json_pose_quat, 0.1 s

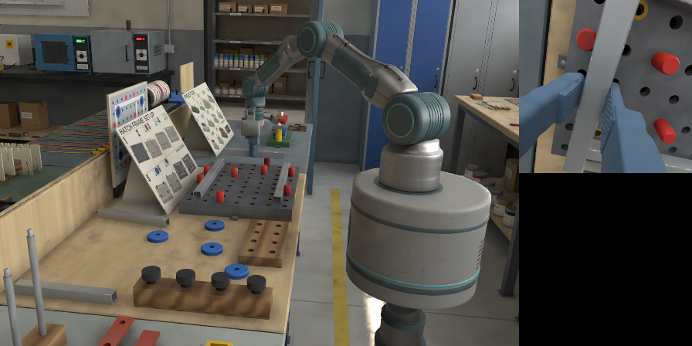R 645 -345 99, 0 0 -100, -30 96 0, 24. Base. Camera -126 1266 598, 40 -86 -31, -90 -43 2
{"arm": {"position": [0.645, -0.345, 0.099], "rotation": [0.001, -0.150, 0.989, 0.002], "gripper": 0.024}, "base": [0.000, 0.000, 0.000]}

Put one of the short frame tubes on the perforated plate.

{"arm": {"position": [0.646, -0.344, 0.090], "rotation": [0.000, -0.154, 0.988, 0.002], "gripper": 0.014}}
